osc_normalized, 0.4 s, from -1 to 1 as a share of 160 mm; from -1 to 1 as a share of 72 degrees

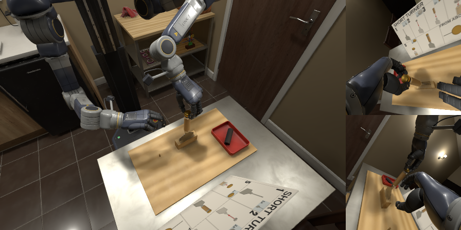R 485 11 976, 24 52 -82, 34 74 57, 44, tips 15 17 125, 24 76 126, 6 76 126, -10 40 66, -21 39 60. L 531 126 1040, -1 1 -100, -94 -35 0, 20, tips 16 -30 124, 24 -65 125, 6 -65 125, -10 -42 56, -22 -42 51. Base. Camera 858 -103 1521, -56 28 -78, 49 87 -4

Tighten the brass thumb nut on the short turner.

[0.000, 0.002, 0.000, 0.000, 0.000, 0.000, 0.07, 0.000, 0.000, 0.000, 0.000, 0.000, 0.000, 0.000, 0.000, 0.000, 0.000, 0.000, 0.000, 0.000, 0.000, 0.000, -0.004, 0.003, -0.002, -0.001, -0.002, -0.549, 0.90, 0.000, 0.000, 0.000, 0.000, 0.000, 0.000, 0.000, 0.000, 0.000, -0.006, -0.005, -0.003, 0.000, 0.000, 0.000, 0.000, 0.000, 0.000]
